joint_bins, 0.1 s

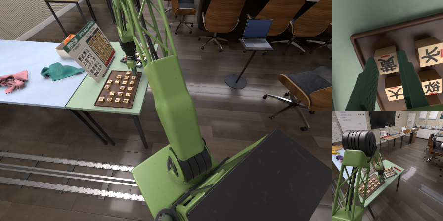R joints 8 39 113 0 28 -59, 781 -107 18, 0 0 -100, -78 63 0, 27. Torso joints 539. Base. Camera -1 154 669, 47 -33 -82, -57 -82 0

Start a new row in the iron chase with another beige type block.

128 126 128 128 130 128 52 128 128 128 128
